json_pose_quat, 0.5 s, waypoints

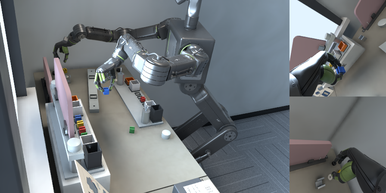R 684 -226 142, 8 0 -100, 86 -50 7, 34, tips 14 22 124, 24 71 126, 6 71 125, -10 40 66, -21 39 60. L 429 235 229, -7 37 -92, -98 -18 0, 18, tips 14 -30 124, 24 -63 125, 6 -63 126, -10 -43 56, -22 -41 51. Base. Camera 449 1314 879, -15 -83 -53, -99 12 10
{"right": {"position": [0.684, -0.226, 0.142], "rotation": [0.020, 0.865, 0.500, 0.036], "gripper": 0.034, "thumb": [0.014, 0.022, 0.124], "index": [0.024, 0.071, 0.126], "middle": [0.006, 0.071, 0.125], "ring": [-0.010, 0.040, 0.066], "little": [-0.021, 0.039, 0.060]}, "left": {"position": [0.429, 0.235, 0.229], "rotation": [0.124, -0.752, 0.629, 0.149], "gripper": 0.018, "thumb": [0.014, -0.030, 0.124], "index": [0.024, -0.063, 0.125], "middle": [0.006, -0.063, 0.126], "ring": [-0.010, -0.043, 0.056], "little": [-0.022, -0.041, 0.051]}, "base": [0.000, 0.000, 0.000]}

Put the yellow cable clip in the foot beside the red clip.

{"right": {"position": [0.670, -0.298, 0.098], "rotation": [0.003, 0.936, 0.352, -0.001], "gripper": 0.035, "thumb": [0.015, 0.022, 0.124], "index": [0.024, 0.072, 0.126], "ring": [-0.010, 0.041, 0.065], "little": [-0.021, 0.039, 0.059]}, "left": {"gripper": 0.003, "thumb": [0.017, -0.050, 0.117], "index": [0.022, -0.054, 0.122], "middle": [0.006, -0.053, 0.121], "ring": [-0.011, -0.043, 0.055], "little": [-0.021, -0.041, 0.052]}}
